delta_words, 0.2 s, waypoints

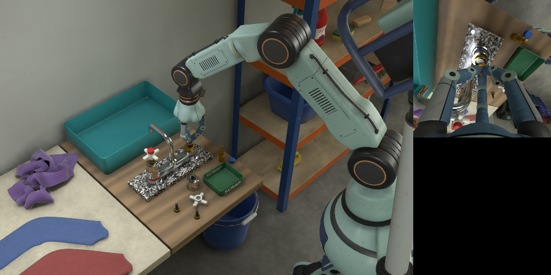R -55 1110 1208, 0 100 0, 58 0 -81, 3, tips 0 -11 146, 7 4 146, -8 5 146. Base. Camera 1226, 0 68 74, 100 0 0

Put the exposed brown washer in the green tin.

R right 27 up 7 near 26 tipaway 0 close 3t500507497i490494494m510494494 B500500500
